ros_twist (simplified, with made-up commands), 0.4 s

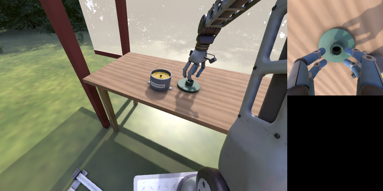R 850 -130 77, 1 0 -100, -46 89 -1, 48, tips 18 -32 147, 18 32 146, -18 31 146, -18 -31 147. Base. Head -3 42. Camera 333 186 394, 74 -4 -67, -5 -100 0

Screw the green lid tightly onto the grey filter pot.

twist: {linear: {x: -0.015, y: 0.008, z: -0.033}, angular: {x: 0.00, y: 0.00, z: 0.00}}
gripper: {position: 0.039}
thumb: {thumb_x: 0.000, thumb_y: 0.012, thumb_z: -0.005}
index: {index_x: 0.000, index_y: -0.018, index_z: -0.002}
middle: {middle_x: 0.000, middle_y: -0.017, middle_z: -0.002}
ring: {ring_x: 0.000, ring_y: 0.019, ring_z: -0.005}
cmd_vel: {linear: {x: 0.000, y: 0.000}, angular: {z: 0.000}}
head: {pan: 0.00, tilt: 0.00}
